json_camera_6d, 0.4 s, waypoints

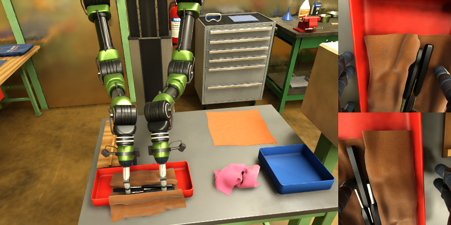R -143 234 916, 3 83 56, -2 -56 83, 117, tips 0 -67 145, 12 67 147, -12 67 146. L -23 223 903, 4 84 54, 8 54 -84, 120, tips 0 69 145, 12 -68 147, -12 -68 146. Base. Camera 1560, -4 -84 -54
{"right": {"position": [-0.143, 0.234, 0.916], "rotation": [-0.999, 0.039, 0.003, -0.019, -0.560, 0.829], "gripper": 0.117, "thumb": [0.000, -0.067, 0.145], "index": [0.012, 0.067, 0.147], "middle": [-0.012, 0.067, 0.146]}, "left": {"position": [-0.023, 0.223, 0.903], "rotation": [0.996, -0.079, 0.047, 0.082, 0.538, -0.839], "gripper": 0.120, "thumb": [0.000, 0.069, 0.145], "index": [0.012, -0.068, 0.147], "middle": [-0.012, -0.068, 0.146]}, "base": [0.000, 0.000, 0.000]}

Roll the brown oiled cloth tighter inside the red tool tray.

{"right": {"position": [-0.142, 0.236, 0.913], "rotation": [-0.999, 0.039, 0.003, -0.019, -0.559, 0.829], "gripper": 0.108, "thumb": [0.000, -0.060, 0.147], "index": [0.012, 0.063, 0.148], "middle": [-0.012, 0.062, 0.148]}, "left": {"position": [-0.022, 0.228, 0.906], "rotation": [0.996, -0.073, 0.051, 0.083, 0.547, -0.833], "gripper": 0.117, "thumb": [0.000, 0.068, 0.145], "index": [0.012, -0.068, 0.147], "middle": [-0.012, -0.067, 0.146]}, "base": [0.000, 0.000, 0.000]}
